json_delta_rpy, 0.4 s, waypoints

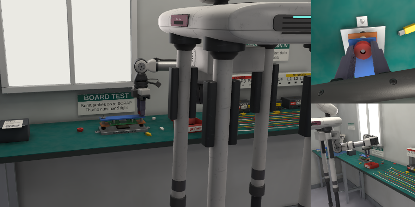R 641 156 85, 0 -1 -100, -99 -15 0, 27. Base. Camera -933 565 520, 93 -28 -23, -29 -96 1

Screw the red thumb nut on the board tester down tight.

{"arm": {"position": {"x": -0.6, "y": -0.7, "z": 0.4}, "rotation": {"roll": 0.4, "pitch": -0.6, "yaw": -55.5}, "grip": 0.00}, "base": {"forward": 0.0, "left": -0.4, "turn_left": 0.0}}
